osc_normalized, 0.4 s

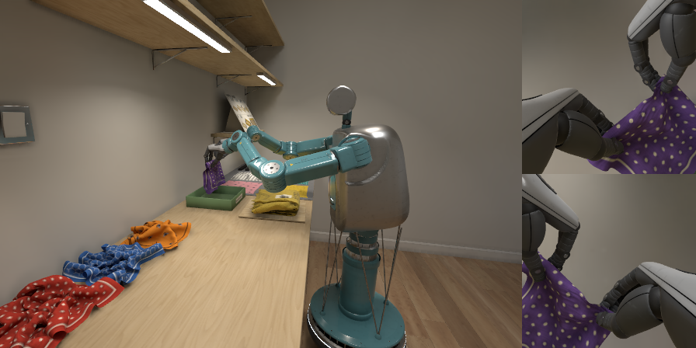R 733 -51 1003, 42 20 -89, 88 16 45, 1, tips 15 42 123, 20 56 125, 4 59 125. L 733 57 991, 42 -19 -89, -88 15 -45, 0, tips 15 -38 126, 20 -53 126, 5 -52 126. Base. Camera 243 1209 1220, 20 -95 -22, -98 -21 1

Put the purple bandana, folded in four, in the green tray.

[0.212, 0.008, -0.134, -0.005, -0.127, 0.001, 1.00, 0.000, 0.000, 0.000, 0.000, 0.000, 0.000, 0.000, 0.000, 0.000, 0.206, 0.003, -0.136, 0.002, -0.130, -0.005, 1.00, 0.000, 0.000, 0.000, 0.000, 0.000, 0.000, 0.000, 0.000, 0.000, 0.000, 0.000, 0.000]
